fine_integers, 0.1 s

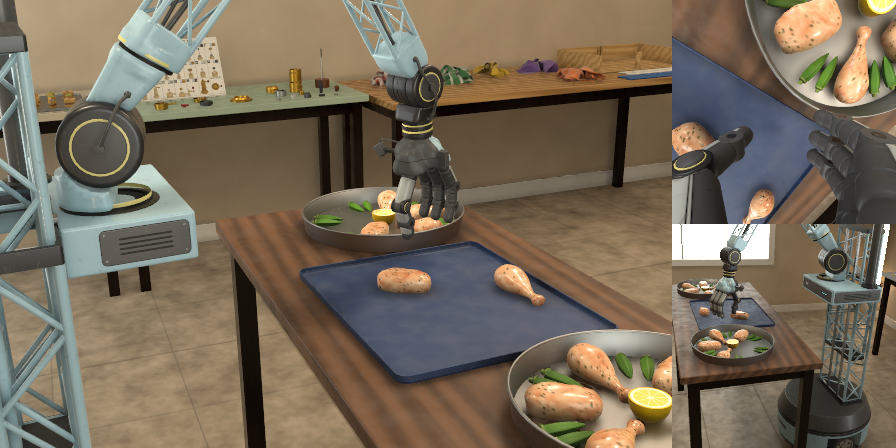R 673 45 93, 10 6 -99, 88 46 12, 75, tips 0 -54 176, 30 47 178, 0 44 178, -30 45 178. Base. Camera -92 -1344 604, 36 88 -31, 92 -39 -3
67270,4456,9321,15987,26356,1621,7547,0,-5443,17593,3034,4661,17839,0,4433,17805,-3034,4514,17818,0,0,0

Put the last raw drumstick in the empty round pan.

69060,-703,9138,17464,25431,1280,6676,0,-4844,17593,3034,4404,17837,0,4340,17801,-3034,4318,17815,-14,0,1
